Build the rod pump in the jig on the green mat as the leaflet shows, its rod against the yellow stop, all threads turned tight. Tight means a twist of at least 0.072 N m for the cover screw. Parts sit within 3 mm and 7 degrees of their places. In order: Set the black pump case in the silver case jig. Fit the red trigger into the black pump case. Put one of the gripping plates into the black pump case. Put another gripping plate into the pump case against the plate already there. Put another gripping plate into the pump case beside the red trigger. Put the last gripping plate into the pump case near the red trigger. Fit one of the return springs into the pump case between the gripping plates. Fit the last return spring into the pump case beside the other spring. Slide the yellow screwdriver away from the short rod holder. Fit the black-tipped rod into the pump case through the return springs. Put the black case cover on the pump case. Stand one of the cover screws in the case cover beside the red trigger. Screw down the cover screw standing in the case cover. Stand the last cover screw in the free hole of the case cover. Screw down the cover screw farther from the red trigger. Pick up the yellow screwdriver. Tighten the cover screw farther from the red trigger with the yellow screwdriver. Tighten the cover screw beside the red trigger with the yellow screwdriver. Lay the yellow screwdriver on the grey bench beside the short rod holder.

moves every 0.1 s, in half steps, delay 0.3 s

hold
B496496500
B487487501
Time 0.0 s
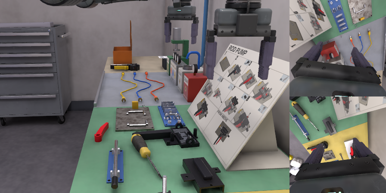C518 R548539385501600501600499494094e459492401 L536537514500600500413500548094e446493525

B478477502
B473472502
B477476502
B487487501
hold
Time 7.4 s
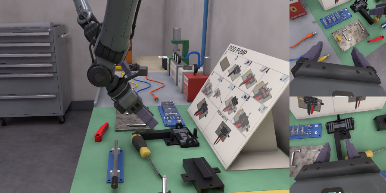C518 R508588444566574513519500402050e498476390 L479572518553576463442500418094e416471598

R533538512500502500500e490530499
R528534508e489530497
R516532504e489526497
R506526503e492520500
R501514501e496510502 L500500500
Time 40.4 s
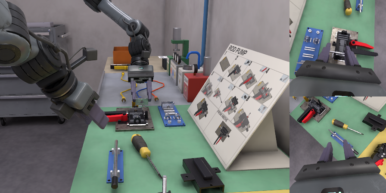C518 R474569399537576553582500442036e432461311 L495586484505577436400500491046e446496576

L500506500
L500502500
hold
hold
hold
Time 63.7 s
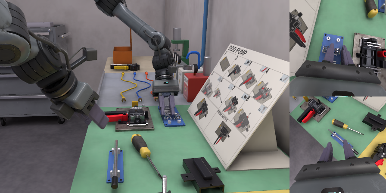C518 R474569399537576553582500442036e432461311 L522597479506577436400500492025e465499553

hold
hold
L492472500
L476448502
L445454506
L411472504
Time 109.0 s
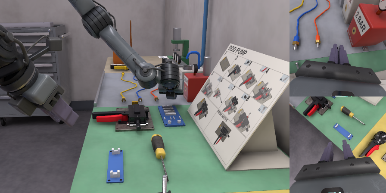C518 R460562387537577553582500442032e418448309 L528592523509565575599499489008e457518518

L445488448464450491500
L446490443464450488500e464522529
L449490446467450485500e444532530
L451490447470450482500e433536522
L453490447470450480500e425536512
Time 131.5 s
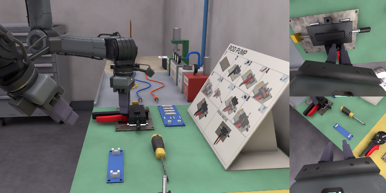C518 R460562387537577553582500442032e418448309 L484592474500600500498500400015e406535510

L500500500500400500500
L500500500500398500500
L500500500500398500500
L500500500500398500500
L500500500501398499500
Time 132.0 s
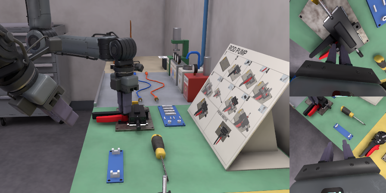C518 R460562387537577553582500442032e418448309 L484592474500600500582500443015e404535514

L500500500501398499500
L501500501500398500500
L500500500500398500500
L499500499500398500500
L500500500500398500500
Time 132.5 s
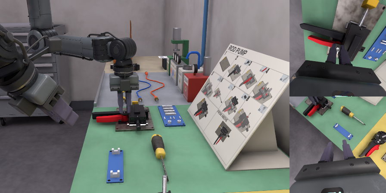C518 R460562387537577553582500442032e418448309 L484592474500600500593500537015e405535518

L500500500500400500500e519500507
L500500500500400500500
L500500500500398500500
L500500500500398500500
L500500500500398500500
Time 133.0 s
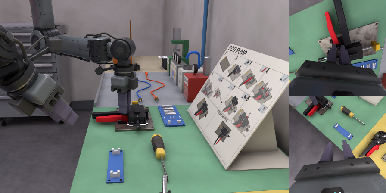C518 R460562387537577553582500442032e418448309 L484592474500600500522500598015e408535519

L500500500500398500500
L501500499500398500500
L500500500500400500500
L500500500500400500500
L500500500500398500500e517498500
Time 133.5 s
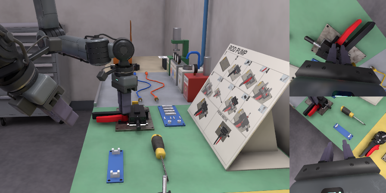C518 R460562387537577553582500442032e418448309 L484592474500600500431500572015e413535519

L500500500500398500500e506498500
L499500501500398500500e501500501
L500500500500398500500e501500501
L500500500500404500500e501500501
L500500500500442500500
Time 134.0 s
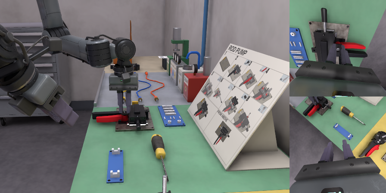C518 R460562387537577553582500442032e418448309 L484592474500600500401500483015e417534519

L500500500500480500500
hold
hold
L500500500500500500485
hold
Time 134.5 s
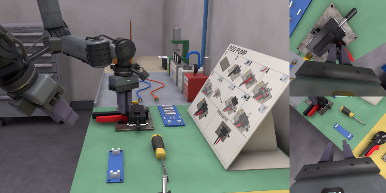C518 R460562387537577553582500442032e418448309 L484592474500600500426500433015e417534519

hold
hold
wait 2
L500500500500524500500
L500500500500566500500
L500500500500594500500
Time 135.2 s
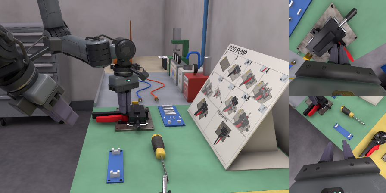C518 R460562387537577553582500442032e418448309 L484592474500600500426500433008e417534519

L500500500500600500500
L501500501500602500500
L501500501500602500500
L501500501500602500500
L501500501500602500500
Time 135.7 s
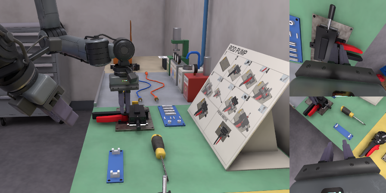C518 R460562387537577553582500442032e418448309 L484592474500600500400500499008e411535519

L501500501500602500500
L501500501500600500500
L501500501500600500500
L503500500501602499500
L503500500501602499500
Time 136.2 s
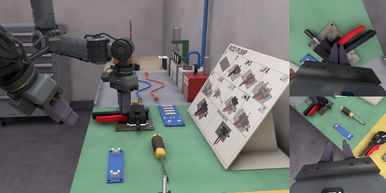C518 R460562387537577553582500442032e418448309 L484592474500600500444500583008e406535519

L503500500500602500500
L503500500500602500500
L503500500500602500500
L501500499500600500500
L501500499500600500500
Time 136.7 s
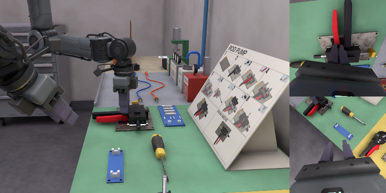C518 R460562387537577553582500442032e418448309 L484592474500600500538500593008e404535517

L501500499500602500500
L501500499500602500500
L501500499500602500500
L501500499500602500500
L501500499500602500500
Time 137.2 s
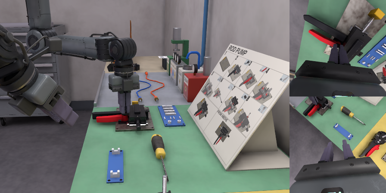C518 R460562387537577553582500442032e418448309 L484592474500600500598500521008e404535514

L501500499500602500500
L500500500500602500500
L500500500500602500500
L500500500500602500500
L501500499500600500500
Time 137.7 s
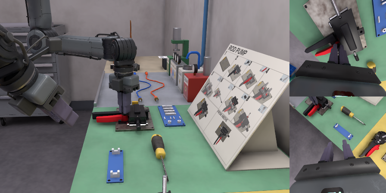C518 R460562387537577553582500442032e418448309 L484592474500600500571500430008e407535510

L501500499500600500500e511498486
L500500500500602500500e504500493
L500500500500602500500e499500499
L500500500500602500500e501498499
L500500500500602500500e504498496
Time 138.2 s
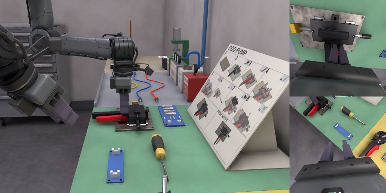C518 R460562387537577553582500442032e418448309 L484592474500600500482500402008e410535506

L501500501500602500500e504498493
L501500501500580500500
L501500501500538500500
hold
hold
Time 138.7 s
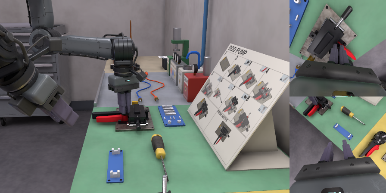C518 R460562387537577553582500442032e418448309 L484592474500600500409500458008e411534505

L501500501500498500510
L501500501500498500507
hold
hold
hold
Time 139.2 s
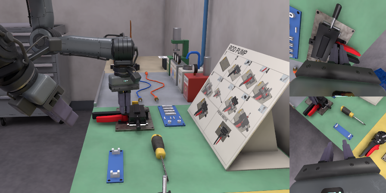C518 R460562387537577553582500442032e418448309 L484592474500600500406500466008e412534504

L500500497
L500500497500494500500
L500498500500458500500
L499500501500418500500
L497500500500400500500
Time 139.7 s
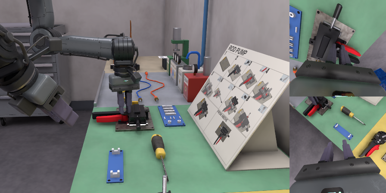C518 R460562387537577553582500442032e418448309 L484592474500600500407500464015e412534505

L500500500500398500500
L501500499500398500500
L500500500500398500500
L500500500500398500500
L499500501500398500500
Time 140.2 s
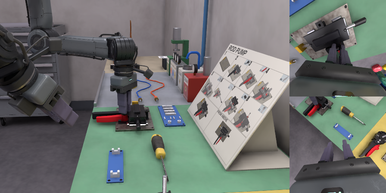C518 R460562387537577553582500442032e418448309 L484592474500600500469500405015e408535509

L500500500500400500500
L500500500501400499500
L500500500501398499500
L500500500500398500500
L500500500500398500500
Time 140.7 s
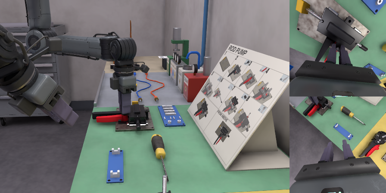C518 R460562387537577553582500442032e418448309 L484592474500600500562500421015e405535513

L500500500500398500500
L500500500500398500500
L500500500500400500500
L500500500500400500500
L500500500500398500500
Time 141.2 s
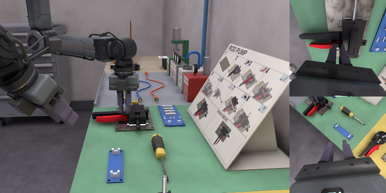C518 R460562387537577553582500442032e418448309 L484592474500600500600500508015e404535516

L500500500500398500500
L500500500500398500500
L500500500500398500500
L500500500500398500500e524498506
L501500501501398501500
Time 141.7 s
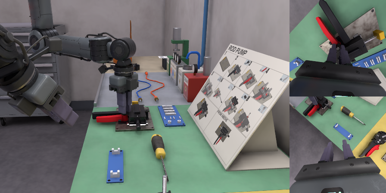C518 R460562387537577553582500442032e418448309 L484592474500600500549500587015e406535518

L500500500501398501500
L500500500500398500500
L500500500500400500500
L500500500500400500500
L501500499500398500500
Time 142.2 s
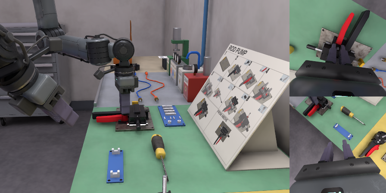C518 R460562387537577553582500442032e418448309 L484592474500600500454500589015e412535519

L500500500500398500500
L500500500500398500500e511498500
L500500500500398500500e501500501
L499500501500398500500e499500501
L500500500500398500500e500500503
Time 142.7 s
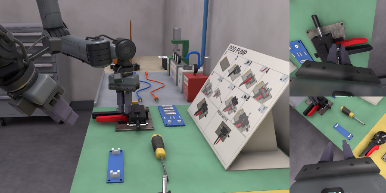C518 R460562387537577553582500442032e418448309 L484592474500600500401500512015e417534518

L500500500500406500500e500500500
L500500500500442500500
L500500500500480500500
hold
hold
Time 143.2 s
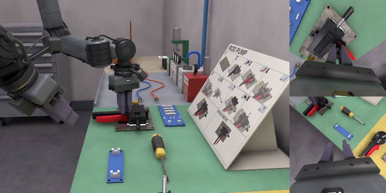C518 R460562387537577553582500442032e418448309 L484592474500600500424500435015e417534518

L500500500500500500485
hold
hold
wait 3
L500500500500524500500
L500500500500566500500
